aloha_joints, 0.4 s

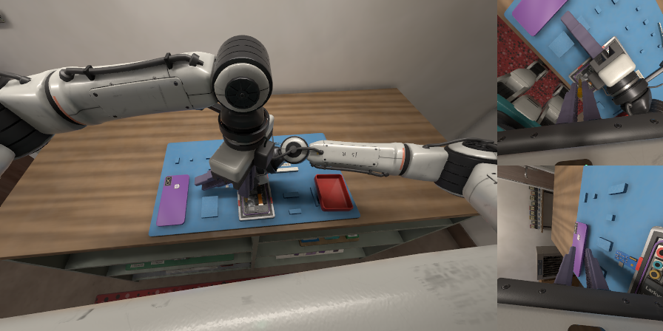R joints 59 37 -88 101 -66 25 -148, 417 80 56, 4 90 -43, -2 -43 -90, 20. L joints 86 9 -82 106 88 -98 152, 343 -30 133, 1 0 -100, 82 -57 1, 10. Torso joints 404. Base. Head -8 54. Camera 142 -9 503, 58 -8 -81, -13 -99 0
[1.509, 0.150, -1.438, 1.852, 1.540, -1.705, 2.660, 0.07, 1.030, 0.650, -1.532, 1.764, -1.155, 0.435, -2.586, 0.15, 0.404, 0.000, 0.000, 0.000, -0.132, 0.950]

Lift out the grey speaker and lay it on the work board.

[1.512, 0.151, -1.433, 1.853, 1.545, -1.707, 2.636, 0.00, 1.030, 0.650, -1.532, 1.764, -1.155, 0.435, -2.586, 0.15, 0.404, 0.000, 0.000, 0.000, -0.134, 0.949]
